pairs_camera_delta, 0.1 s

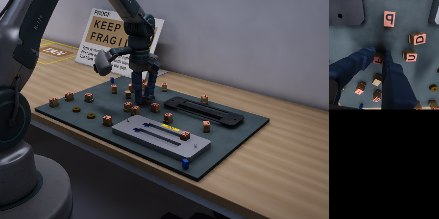R -83 -35 1256, -2 91 40, -82 21 -53, 20. Base. Camera 523, 1 -91 -41

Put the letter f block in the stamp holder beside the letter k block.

position x=+1 y=-8 z=-3 grip=-20
